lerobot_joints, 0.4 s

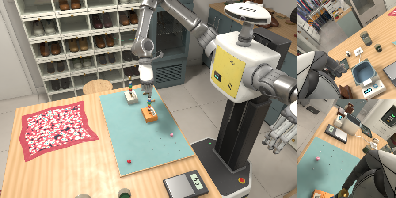R joints 128 60 -139 117 -14 16 119, 529 -77 172, 0 0 -100, 36 93 0, 5, tips 16 35 134, 17 65 135, 7 49 68, -11 47 60. L joints -24 97 74 112 103 -99 26, 398 546 416, 0 0 -100, -100 0 0, 104, tips 9 10 133, 25 -112 135, 6 -113 135, -11 -113 131. Torso joints 686. Base. Camera 911 792 888, -31 -72 -62, -92 40 -1
{"right_j1.pos": 128.2, "right_j2.pos": 60.1, "right_j3.pos": -139.0, "right_j4.pos": 116.8, "right_j5.pos": -13.8, "right_j6.pos": 16.1, "right_j7.pos": 119.4, "right_grip.pos": 5, "right_thumb_x.pos": 16.0, "right_thumb_y.pos": 34.9, "right_thumb_z.pos": 133.8, "right_index_x.pos": 17.3, "right_index_y.pos": 64.5, "right_index_z.pos": 135.2, "right_middle_x.pos": 7.3, "right_middle_y.pos": 48.5, "right_middle_z.pos": 67.6, "right_ring_x.pos": -10.8, "right_ring_y.pos": 47.1, "right_ring_z.pos": 60.1, "left_j1.pos": -24.1, "left_j2.pos": 97.2, "left_j3.pos": 74.0, "left_j4.pos": 111.9, "left_j5.pos": 103.4, "left_j6.pos": -98.9, "left_j7.pos": 25.6, "left_grip.pos": 100, "left_thumb_x.pos": 8.8, "left_thumb_y.pos": 9.9, "left_thumb_z.pos": 133.1, "left_index_x.pos": 24.9, "left_index_y.pos": -112.5, "left_index_z.pos": 134.8, "left_middle_x.pos": 6.5, "left_middle_y.pos": -112.6, "left_middle_z.pos": 135.3, "left_ring_x.pos": -11.4, "left_ring_y.pos": -113.3, "left_ring_z.pos": 131.3, "t1.pos": 685.8, "forward.pos": 0.0, "left.pos": 0.0, "turn_left.pos": 0.0}

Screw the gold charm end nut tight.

{"right_j1.pos": 119.2, "right_j2.pos": 60.2, "right_j3.pos": -128.5, "right_j4.pos": 107.7, "right_j5.pos": -15.3, "right_j6.pos": 35.1, "right_j7.pos": 101.7, "right_grip.pos": 8, "right_thumb_x.pos": 15.9, "right_thumb_y.pos": 33.3, "right_thumb_z.pos": 133.8, "right_index_x.pos": 16.8, "right_index_y.pos": 66.3, "right_index_z.pos": 135.3, "right_middle_x.pos": 7.3, "right_middle_y.pos": 48.3, "right_middle_z.pos": 68.2, "right_ring_x.pos": -10.8, "right_ring_y.pos": 47.2, "right_ring_z.pos": 60.1, "left_j1.pos": -24.1, "left_j2.pos": 97.3, "left_j3.pos": 73.9, "left_j4.pos": 111.8, "left_j5.pos": 103.4, "left_j6.pos": -98.8, "left_j7.pos": 25.6, "left_grip.pos": 100, "left_thumb_x.pos": 8.8, "left_thumb_y.pos": 9.9, "left_thumb_z.pos": 133.1, "left_index_x.pos": 24.9, "left_index_y.pos": -112.5, "left_index_z.pos": 134.8, "left_middle_x.pos": 6.5, "left_middle_y.pos": -112.6, "left_middle_z.pos": 135.3, "left_ring_x.pos": -11.4, "left_ring_y.pos": -113.3, "left_ring_z.pos": 131.3, "t1.pos": 685.8, "forward.pos": 0.0, "left.pos": 0.1, "turn_left.pos": 0.0}
